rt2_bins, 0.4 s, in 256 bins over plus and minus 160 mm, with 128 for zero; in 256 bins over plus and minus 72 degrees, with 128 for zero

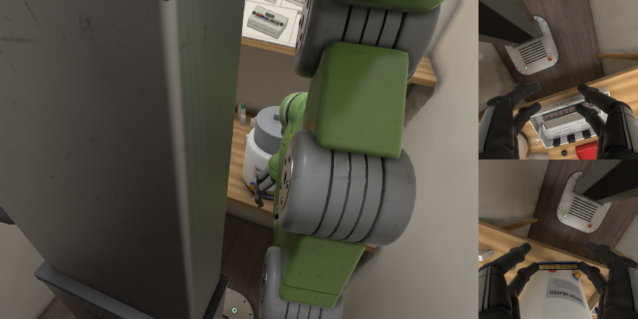R 212 -173 907, 0 0 -100, -39 92 0, 84, tips 19 -50 147, 18 50 147, -18 40 148, -18 -40 148. L 194 187 918, 0 0 -100, 38 93 0, 57, tips 18 37 146, 18 -36 147, -18 -37 147, -18 37 146. Base. Camera -254 -191 1442, 70 20 -68, 35 -93 8

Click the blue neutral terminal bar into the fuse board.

0 128 130 128 128 128 128 85 128 128 128 128 128 128 128 128 128 128 128 128 128 131 128 128 128 128 138 128 128 128 128 128 128 128 128 128 128 128 128 128 208 128
